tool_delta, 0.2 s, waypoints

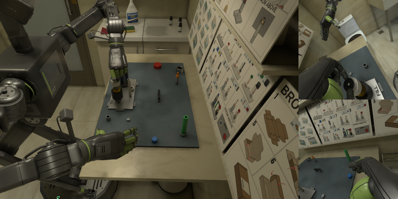R -108 494 398, 1 57 82, 100 1 -2, 96, tips 15 -12 123, 21 106 124, 4 106 125, -13 107 122, -28 104 102. L -153 514 706, -4 100 -1, -13 1 99, 13, tips 17 -27 107, 17 -65 108, 6 -45 65, -10 -42 57, -22 -41 52. Base. Camera 674, 0 67 74, 100 0 0

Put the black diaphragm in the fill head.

R500500500t500500500 L500500505500500500487t501497498i501504499m500500500r500500500l501501501 B500500500
